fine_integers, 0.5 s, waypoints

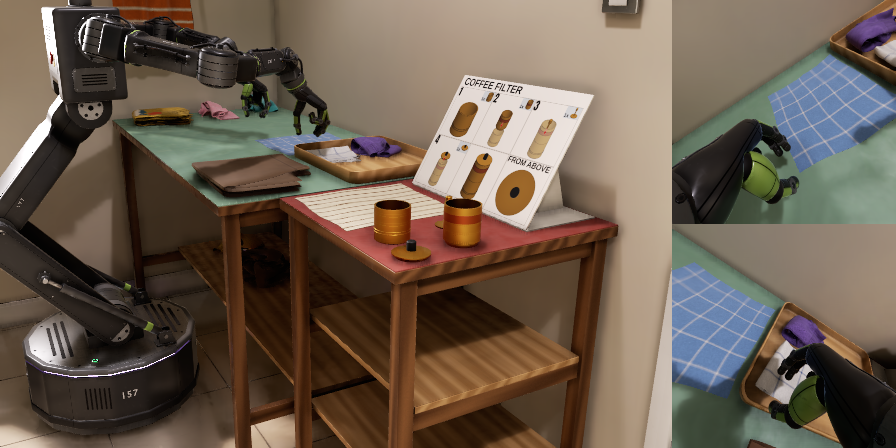R 579 -253 863, -11 10 -99, 99 -8 -12, 39, tips 15 20 124, 24 74 125, 6 74 125, -10 40 66, -22 39 60. L 539 74 870, -13 -14 -98, -99 -1 13, 38, tips 15 -20 124, 24 -73 125, 6 -73 125, -10 -40 66, -21 -39 59. Base. Camera -262 -2078 1243, 43 85 -31, 89 -46 -1
57855,-25308,86251,-21979,-20257,209,3911,1483,1983,12404,2354,7391,12513,614,7398,12513,-989,4013,6627,-2157,3918,5974,53852,7375,87044,21084,-20666,49,3796,1476,-2044,12441,2362,-7333,12544,602,-7347,12491,-982,-4007,6615,-2108,-3852,5939,0,0,0

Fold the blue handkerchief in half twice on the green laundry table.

53654,-16721,86851,-20871,-20734,12,3915,1480,1978,12385,2347,7423,12498,617,7344,12526,-934,4019,6586,-2052,3919,5947,53761,7127,87035,21096,-20676,45,3823,1487,-2078,12443,2359,-7330,12540,599,-7296,12487,-984,-4009,6626,-2110,-3897,5911,-1,-15,-1
